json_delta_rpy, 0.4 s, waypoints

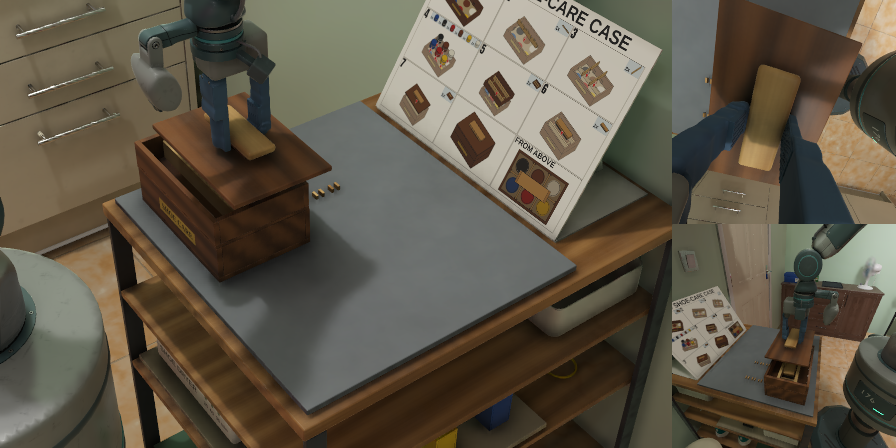R 334 -270 185, -1 0 -100, -62 78 0, 41. Base. Camera -856 -491 1035, 77 5 -64, 7 -100 0

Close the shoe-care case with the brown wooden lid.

{"arm": {"position": {"x": 33.5, "y": 20.9, "z": -0.5}, "rotation": {"roll": 0.0, "pitch": -0.6, "yaw": 0.5}, "grip": 0.35}, "base": {"forward": 0.2, "left": -0.2, "turn_left": 0.1}}
